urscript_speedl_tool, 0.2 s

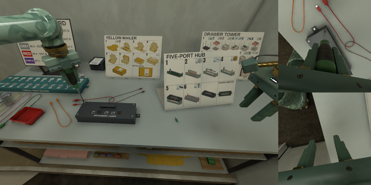R 327 246 190, 1 100 0, 6 0 100, 39. L -296 279 383, -1 100 0, 73 1 69, 29. Base. Camera 475, 0 68 74, 100 0 0

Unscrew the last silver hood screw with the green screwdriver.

speedl(in_tool([0.000, 0.000, 0.000, 0.00, 0.00, 0.00]), a=5) # right
rq_move(164) # right
speedl(in_tool([0.001, -0.001, -0.019, 0.00, 0.00, 0.15]), a=5) # left
rq_move(211) # left
set_base([0.000, 0.000, 0.00])
